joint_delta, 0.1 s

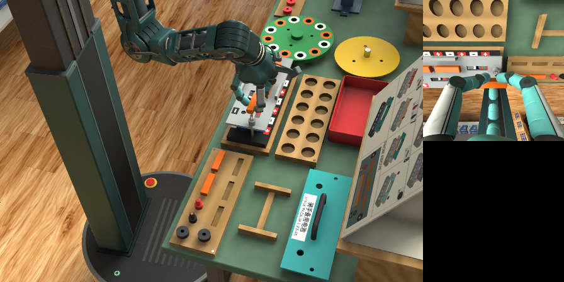R joints 19 -2 119 38 -102 121, 373 -35 151, -3 0 -100, -59 -80 2, 19, tips 0 -16 151, 13 8 151, -19 11 152. Torso joints 803. Base. Camera 563 -1014 1114, -21 64 -74, 97 22 -8

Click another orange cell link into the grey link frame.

R436487473480568526485t500504498i494497497m511494495 B500500500
